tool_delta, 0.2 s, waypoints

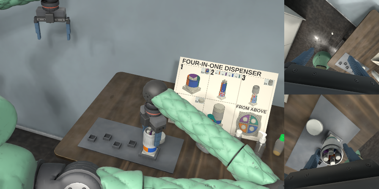R 78 818 900, -1 100 0, 51 0 -86, 72. L -341 566 1220, 0 100 0, 100 0 6, 110. Camera 1661, 3 57 82, 100 -5 0

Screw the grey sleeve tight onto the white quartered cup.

R500500500500500498486 L500500500
